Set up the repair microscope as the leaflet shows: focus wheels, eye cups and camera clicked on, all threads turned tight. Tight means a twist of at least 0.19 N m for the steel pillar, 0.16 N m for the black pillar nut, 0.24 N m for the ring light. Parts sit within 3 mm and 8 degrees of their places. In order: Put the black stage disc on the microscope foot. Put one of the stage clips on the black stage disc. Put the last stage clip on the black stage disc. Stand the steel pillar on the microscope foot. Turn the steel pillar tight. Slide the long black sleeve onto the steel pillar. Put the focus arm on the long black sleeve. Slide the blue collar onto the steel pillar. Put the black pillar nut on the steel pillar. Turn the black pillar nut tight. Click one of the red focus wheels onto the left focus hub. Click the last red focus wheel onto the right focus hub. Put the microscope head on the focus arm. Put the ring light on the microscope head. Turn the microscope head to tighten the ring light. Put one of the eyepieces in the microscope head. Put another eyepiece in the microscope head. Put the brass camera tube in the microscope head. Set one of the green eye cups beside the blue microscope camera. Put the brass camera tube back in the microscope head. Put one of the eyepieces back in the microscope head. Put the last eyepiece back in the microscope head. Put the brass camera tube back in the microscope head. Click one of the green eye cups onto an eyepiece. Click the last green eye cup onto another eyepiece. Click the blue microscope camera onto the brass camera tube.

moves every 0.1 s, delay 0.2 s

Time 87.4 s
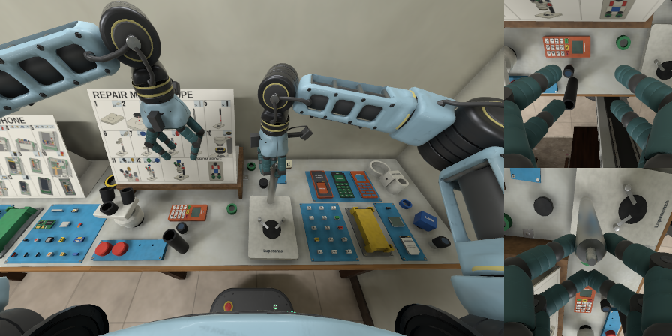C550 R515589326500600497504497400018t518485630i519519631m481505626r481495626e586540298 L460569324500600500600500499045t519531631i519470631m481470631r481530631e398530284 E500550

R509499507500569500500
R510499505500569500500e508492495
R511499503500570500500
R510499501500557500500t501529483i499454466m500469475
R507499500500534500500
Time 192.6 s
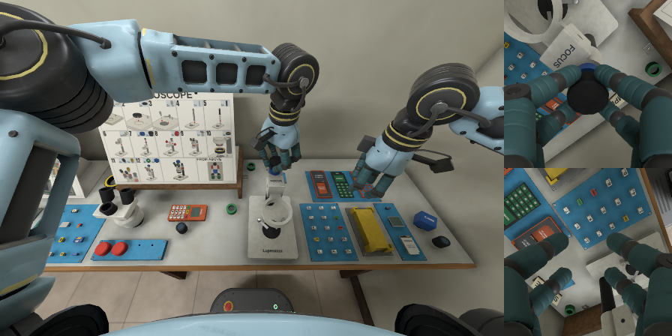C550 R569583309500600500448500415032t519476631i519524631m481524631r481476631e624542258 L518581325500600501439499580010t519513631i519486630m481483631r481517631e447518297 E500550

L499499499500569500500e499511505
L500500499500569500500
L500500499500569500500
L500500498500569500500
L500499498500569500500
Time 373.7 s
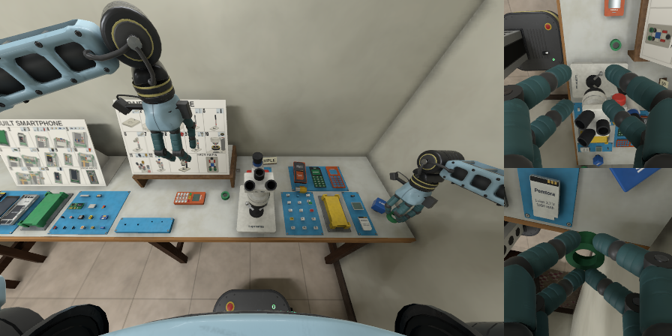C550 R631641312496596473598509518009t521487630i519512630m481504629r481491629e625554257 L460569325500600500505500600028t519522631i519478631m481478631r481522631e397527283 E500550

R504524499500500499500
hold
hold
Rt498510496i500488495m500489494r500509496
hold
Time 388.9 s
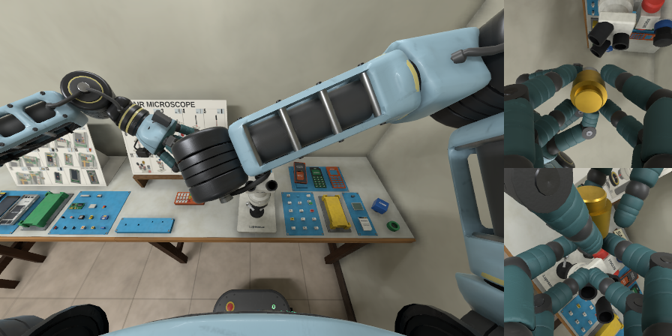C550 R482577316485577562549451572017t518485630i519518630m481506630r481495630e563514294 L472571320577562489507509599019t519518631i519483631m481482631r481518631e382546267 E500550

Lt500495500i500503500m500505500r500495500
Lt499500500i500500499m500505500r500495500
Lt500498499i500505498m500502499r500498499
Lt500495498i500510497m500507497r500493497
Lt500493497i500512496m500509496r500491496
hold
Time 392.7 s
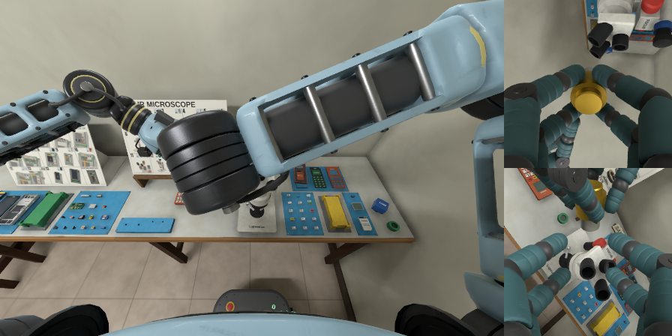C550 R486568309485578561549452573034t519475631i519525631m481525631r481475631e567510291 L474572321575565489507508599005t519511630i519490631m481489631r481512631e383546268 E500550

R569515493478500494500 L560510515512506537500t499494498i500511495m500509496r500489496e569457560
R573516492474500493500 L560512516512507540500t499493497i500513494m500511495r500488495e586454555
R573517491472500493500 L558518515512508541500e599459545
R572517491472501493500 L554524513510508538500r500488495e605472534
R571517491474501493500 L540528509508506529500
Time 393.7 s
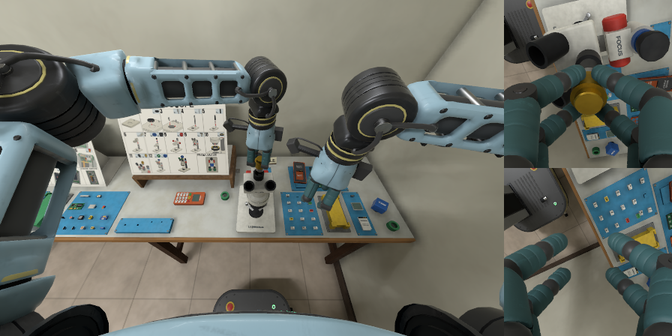C551 R540582302498600504545497589034t519475631i519525631m481525631r481475631e611532276 L508587331500600502524498597004t519510630i519490631m481490630r481511631e436525300 E500550

Lm500507497
L500499499t499495498
hold
hold
hold
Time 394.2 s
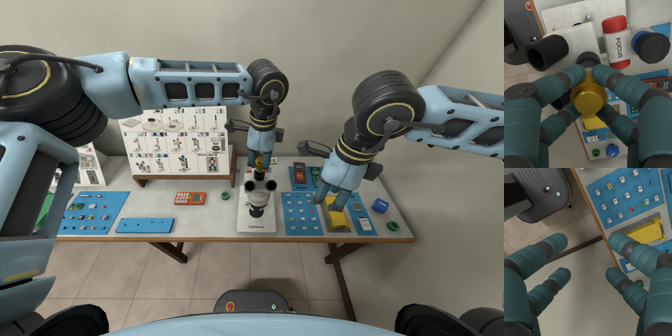C551 R545583301500600500545500590034t519475631i519525631m481525631r481475631e615534273 L509588331500600502524498597005t519511630i519490631m481490630r481512631e438526300 E500550

R498499499 L498499499
R497499499 L497499499
hold
hold
hold
hold
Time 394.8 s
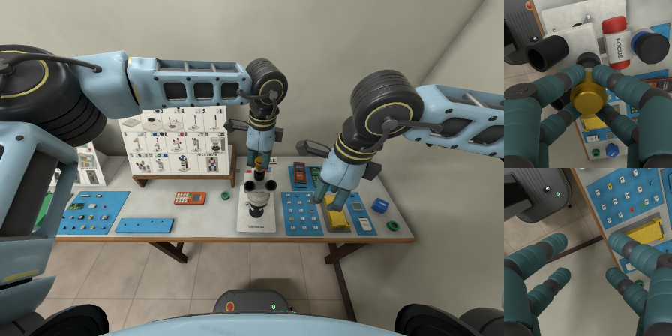C551 R544583301500600500545500589034t519475631i519525631m481525631r481475631e615534273 L508588331500600502524498597004t519511630i519490631m481490630r481512631e438526300 E500550

L499500499
L499502499500500501500
L499505499499500502500
L499508499
L499510499499500501500
L499510499
L499507499
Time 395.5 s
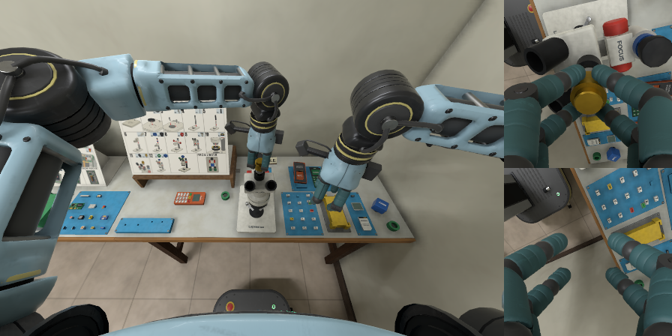C550 R544583301500600500545500589034t519475631i519525631m481525631r481475631e615534273 L508590331498600501524499597004t519511630i519490631m481490630r481512631e439526301 E500550

L499505499
hold
hold
hold
L499501499
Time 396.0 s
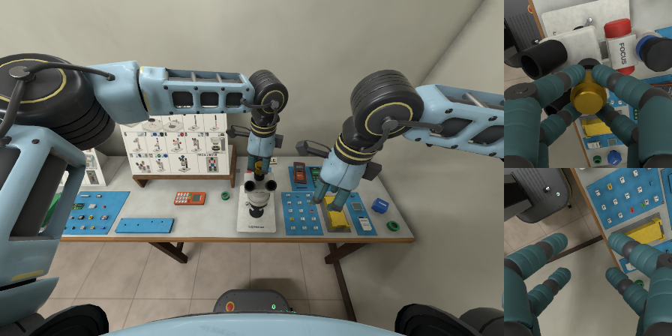C550 R544583301500600500545500590034t519475631i519525631m481525631r481475631e615534273 L508593331498600501524499597004t519511630i519490631m481490630r481512631e439528301 E500550

L499503499
L499506499
L499508499
L498507499
L498505499
hold
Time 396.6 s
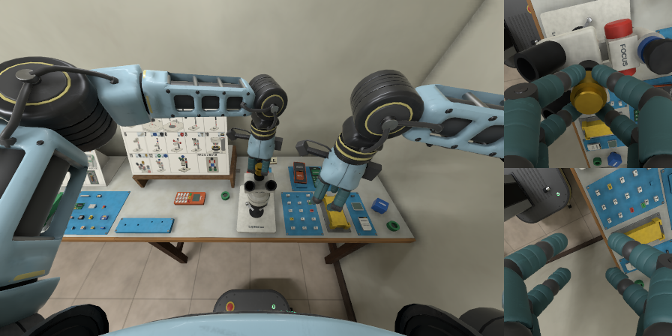C550 R544583301500600500545500589034t519475631i519525631m481525631r481475631e615534273 L508595331498600501524499597004t519511630i519490631m481490630r481512631e439529301 E500550

L499501498
hold
Li500510496m500508497r500491496
Lt499494498i500511495m500509496r500489496
R499501500t500505500i500495500m500495500r500505500 Li500512495m500510496
R502508505499503500500 L499500499t499498499i500506497m500505498r500494498
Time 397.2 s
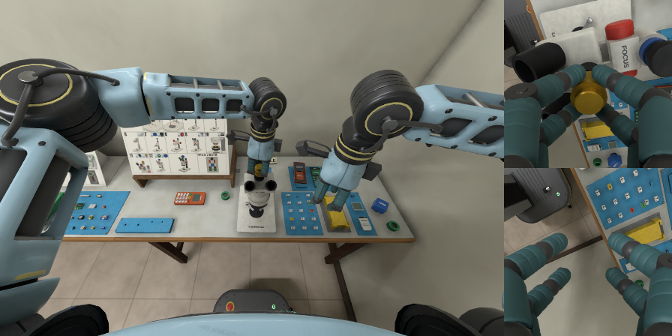C550 R544583301500600500545500589034t519475631i519525631m481525631r481475631e615534273 L508596331498600501524499597004t519511630i519490631m481490630r481511631e439529302 E500550

R506519511498507500500t500505500m500495500e501504500 L499499499t500506500i500496499m500495500r500503499
R512534521495514500500i500496499m500496499r500504499 L499493499t500511501i500489500m500489501r500510500
R516547530492521499500t500507498i500489497m500489497r500511497 L500485499t500511501i500488500m500488501r500511500
R519556536490528498500t500503499i500496499m500496499r500504499 L500479499i500489500
R521561538488534496500t500499501i500502501m500502501r500498501 L500478499t500502500i500495500m500496500r500504500
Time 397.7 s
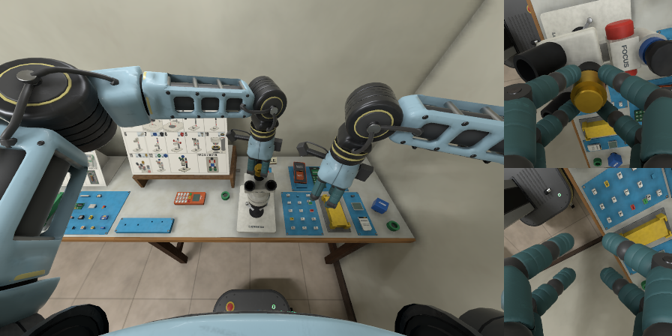C550 R547591306500600496554504584022t519481631i519519630m481519631r481481630e615536274 L508595331498600501524499597018t519518631i519484631m481483631r481517631e439529302 E500550

R522563538487537494500 L499485499i500499500m500499500r500501500
R522564538486538492500
R521565538486538490500t500499500
R520565537487536489500e465527531
R518565533489532488500
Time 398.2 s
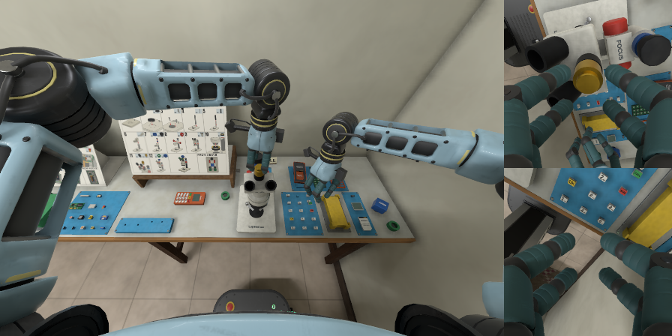C551 R557618323499597474589512544021t519481631i519519631m481519631r481481631e610546282 L508588331498600501524499597029t519522631i519478631m481478631r481523631e439526301 E500550

R515563528491527489500
R510554518494519492500
R505541510497512495500
R501523503500506497500
R499510500
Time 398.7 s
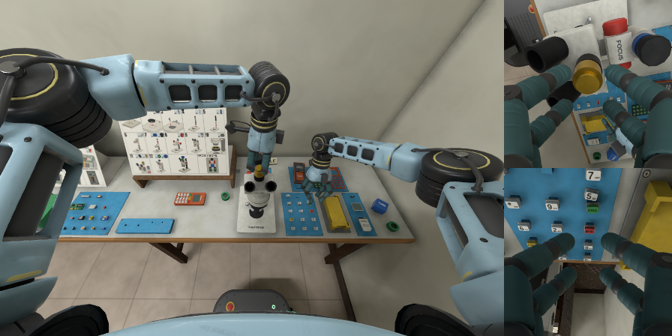C551 R564646335499591458600502502022t519481631i519519631m481519631r481481631e593560294 L508589331498600501524499597028t519522631i519478631m481478631r481523631e439526300 E500550

R499502499
L499499499
hold
hold
R499502499
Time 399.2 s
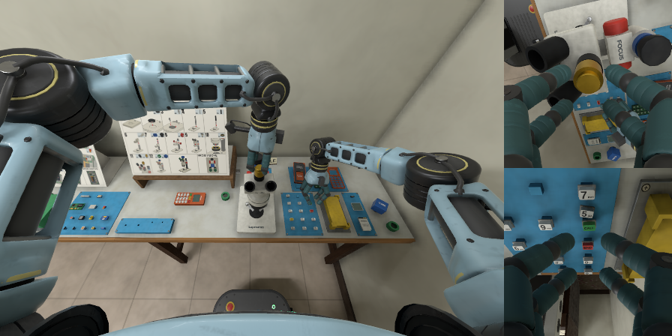C551 R564650336499591458600500498022t519481631i519519631m481519631r481481631e590564295 L508589331498600501524499597028t519522631i519478631m481478631r481523631e439526300 E500550

R499506499
R499513499
R499517500
R500517499
R500515499
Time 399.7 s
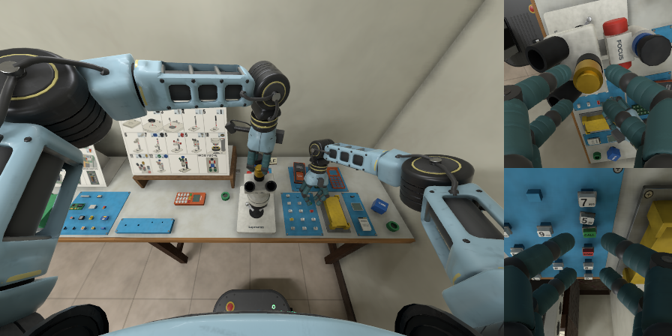C551 R564653336499591458600500498022t519481631i519519631m481519631r481481631e589566295 L508589331498600501524499597028t519522631i519478631m481478631r481523631e439526300 E500550

R499510499
R499506499
hold
hold
hold
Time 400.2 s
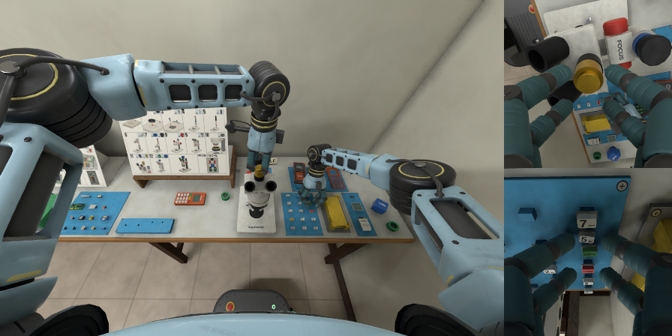C550 R564658336499591458600500498022t518481631i519519631m481519631r481481631e586570296 L508589331498600501524499597028t519522631i519478631m481478631r481523631e439526301 E500550

Rt500504500i500496500m500495500r500505500
hold
Rt500504500m500495500
Rt500504500i500496500m500496500r500504500
Rt500504500i500496500
Ri500496500
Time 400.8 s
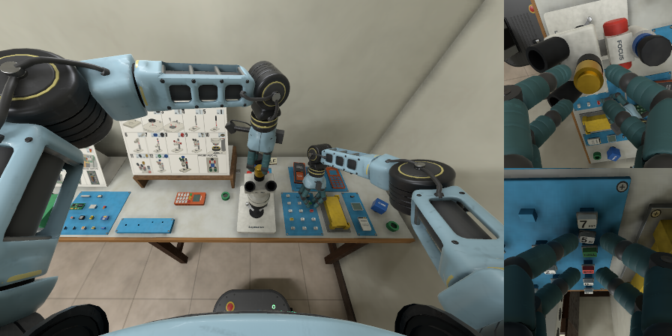C550 R565658337499591458600500498017t518485631i519518631m481515631r481485631e586570296 L508589331498600501524499597028t519522631i519478631m481478631r481523631e439527301 E500550

Ri500495500
Rr500501500
Ri500499500
Rt500503499i500495498m500495498r500505498
Rt500504499i500494498m500493498r500506498
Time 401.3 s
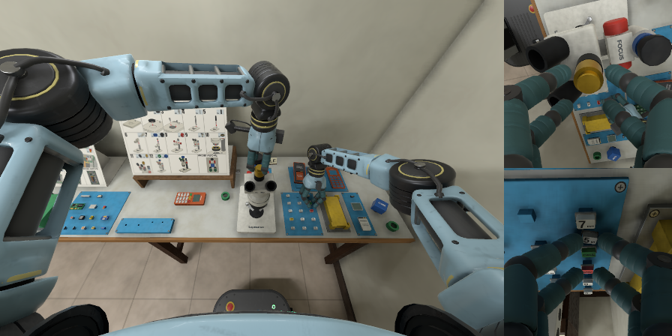C550 R565658337500591459600500498012t518488631i519516631m481512631r481488631e586570296 L508589331498600501524499597028t519522631i519478631m481478631r481523631e439527301 E500550

Ri500494498m500494498
hold
Rt501503499i500495499m500497499r500503499
hold
hold
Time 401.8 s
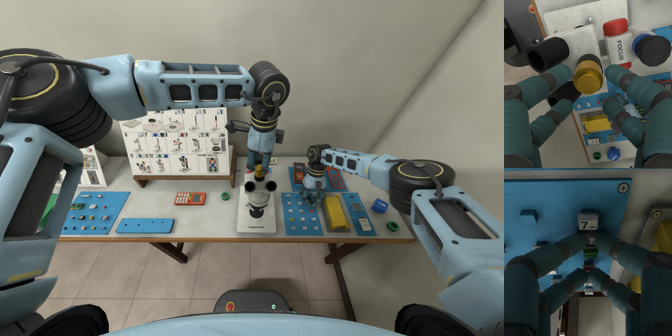C550 R564658336499591458600500498007t518491630i519514630m481507629r481493629e586570296 L508589331498600501524499597028t519522631i519478631m481478631r481523631e439526301 E500550

hold
R500500498t500502500i500497500m500499500r500501500
R500498499
R500496499t500501500i500498500
R500495499i500499500m500501500r500499500
R500494499m500499500r500501500
R499495499t500499500m500502500r500499500
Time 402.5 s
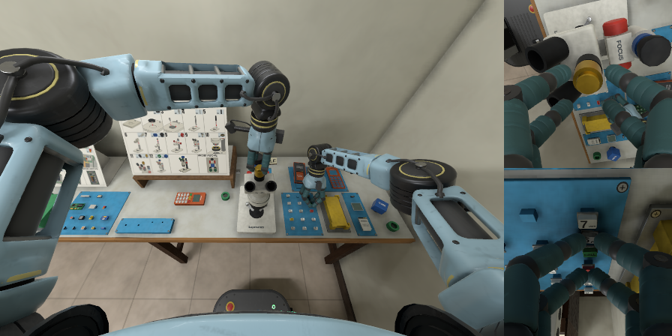C551 R564658336499591458600500498006t518491631i519513631m481507630r481493630e586569296 L508589331498600501524499597028t519522631i519478631m481478631r481523631e439526300 E500550

R499496499t500497500m500504501r500496501
R499497499t500497501i500499501
hold
hold
hold
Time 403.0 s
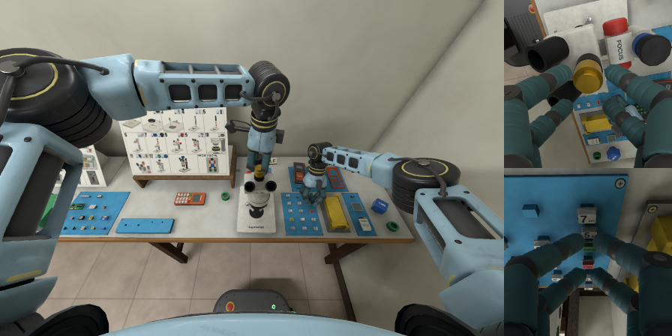C551 R564656336499591458600500498007t518489631i519512631m481510630r481490630e586568296 L508589331498600501524499597028t519522631i519478631m481478631r481523631e439526300 E500550

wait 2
R499499499500503500500t500495500i500506500m500506501r500494501
R499499500500506500500
R499498500500511500500m500505500r500495500
R499498501500514500500r500498500
R500498501500513500500
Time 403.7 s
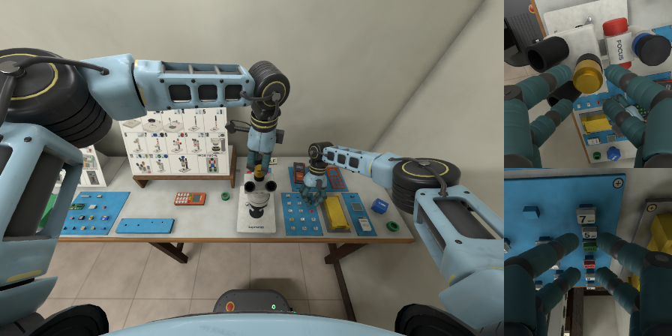C551 R564656337497591458600500494016t518484631i519516631m481515631r481484631e587569296 L508589331498600501524499597028t519522631i519478631m481478631r481523631e439526300 E500550

R499498500500510500500
R499498499500506500500
hold
hold
hold
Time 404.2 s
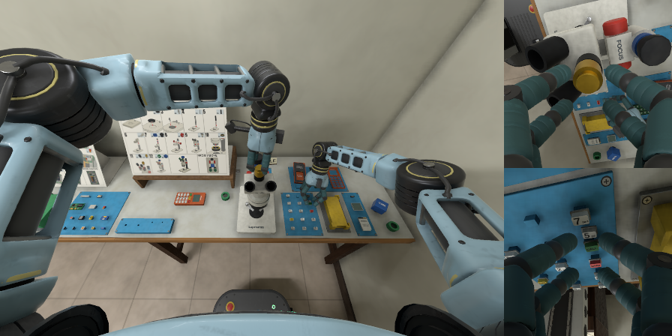C551 R564656337491591459598500478018t518483631i519517631m481517631r481483631e588569295 L508589331498600501524499597028t519522631i519478631m481478631r481523631e439526300 E500550

R500500499
R500501499
R499503499
R499504499
R499504499
hold
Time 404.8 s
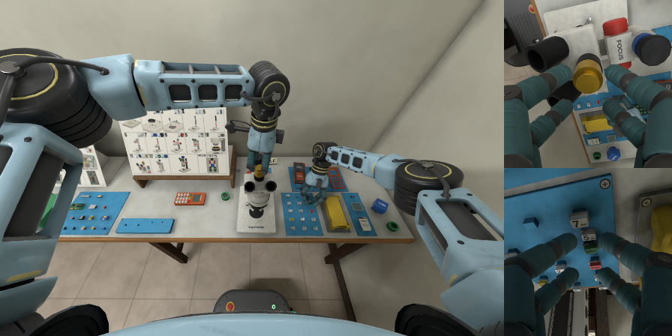C551 R564656337490591459597500478018t518483631i519517631m481517631r481483631e588569295 L508589331498600501524499597028t519522631i519478631m481478631r481523631e439526300 E500550

R499501498
hold
hold
hold
hold
hold
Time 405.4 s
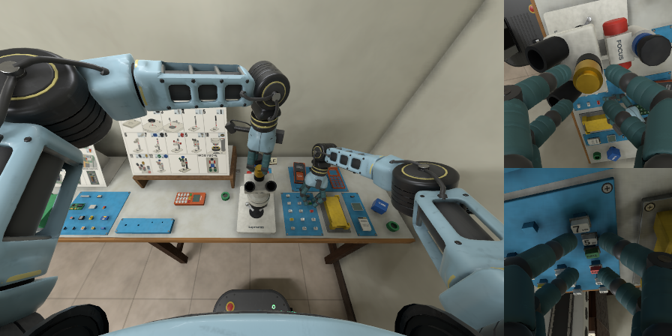C551 R564658337490591459597500478018t518483631i519517631m481517631r481483631e587570295 L508589331498600501524499597028t519522631i519478631m481478631r481523631e439526300 E500550

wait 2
R498499498
R497499498
R496499498
R495499498
R495499499
R495499499
R496499499
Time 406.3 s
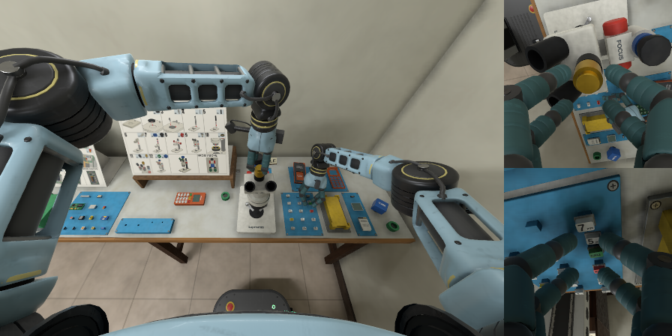C551 R563658337490591459597500478018t518483631i519517631m481517631r481483631e587570295 L508589331498600501524499597028t519522631i519478631m481478631r481523631e439526300 E500550

R496499498
R496499498
R496499498
R496499499
hold
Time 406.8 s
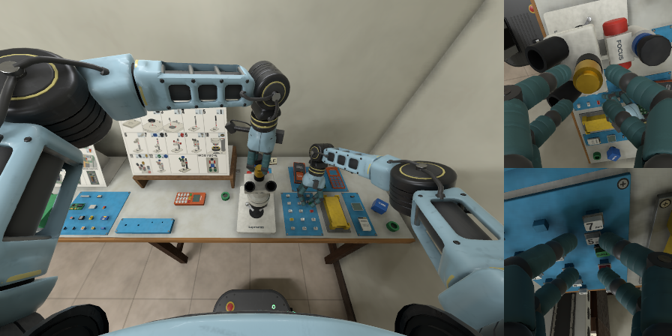C551 R561658337490591459597500478018t518483631i519517631m481517631r481483631e586570295 L508589331498600501524499597028t519522631i519478631m481478631r481523631e439526300 E500550

hold
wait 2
R499499498
R498499498
R497499498
R496498499
